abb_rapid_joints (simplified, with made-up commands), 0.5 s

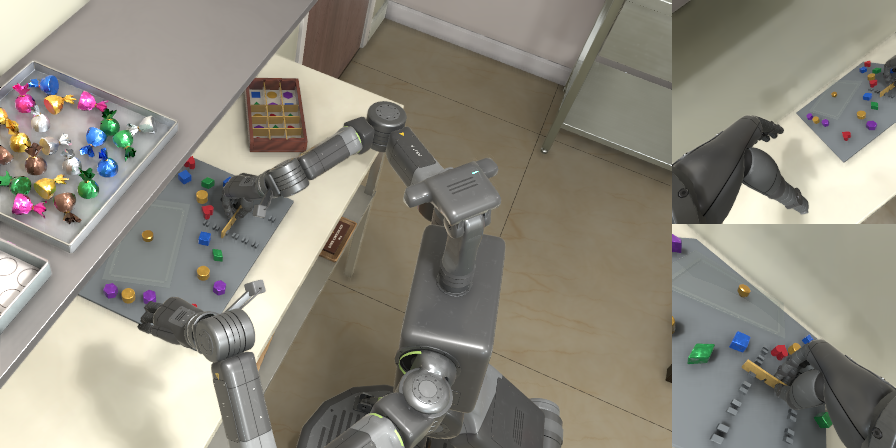R joints 91 54 -83 114 47 -79 73, 545 -231 36, 8 -1 -100, 98 -17 8, 0, tips 15 40 124, 23 53 125, 7 53 125, -9 40 61, -21 39 56. L joints 99 58 -49 105 88 -88 30, 495 239 267, 6 -17 -98, -94 33 -11, 96, tips 15 12 123, 21 -106 124, 4 -106 125, -13 -107 122, -28 -104 102. Torso joints 207. Base. Camera 217 907 1495, 5 -63 -77, -96 -24 13
T_ROB_R: MoveAbsJ [90.8,54.1,-83.5,114.3,47.3,-78.7,73.0], v10, fine, tool0;
T_ROB_R: g_MoveTo 0.0;
T_ROB_R: Set_thumb [14.9,39.7,123.9];
T_ROB_R: Set_index [23.4,53.0,125.3];
T_ROB_R: Set_middle [6.9,53.3,125.0];
T_ROB_R: Set_ring [-9.5,40.1,61.2];
T_ROB_R: Set_little [-20.8,39.5,55.6];
T_ROB_L: MoveAbsJ [98.7,57.7,-49.4,105.1,87.6,-88.1,29.9], v10, fine, tool0;
T_ROB_L: g_MoveTo 96.0;
T_ROB_L: Set_thumb [15.1,12.0,123.1];
T_ROB_L: Set_index [21.1,-105.7,124.2];
T_ROB_L: Set_middle [4.0,-106.2,125.3];
T_ROB_L: Set_ring [-12.5,-106.9,121.5];
T_ROB_L: Set_little [-28.1,-104.4,102.2];
Set_torso [207.1];
Set_base [0.0,0.0,0.0];

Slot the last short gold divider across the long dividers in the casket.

T_ROB_R: MoveAbsJ [92.9,54.2,-81.9,114.3,50.0,-80.6,71.3], v40, fine, tool0;
T_ROB_R: Set_thumb [16.3,51.7,119.5];
T_ROB_R: Set_index [22.1,47.3,123.1];
T_ROB_R: Set_middle [6.2,48.1,122.4];
T_ROB_R: Set_ring [-9.9,40.2,58.0];
T_ROB_R: Set_little [-20.7,40.2,52.6];
Set_base [0.2,0.0,0.0];
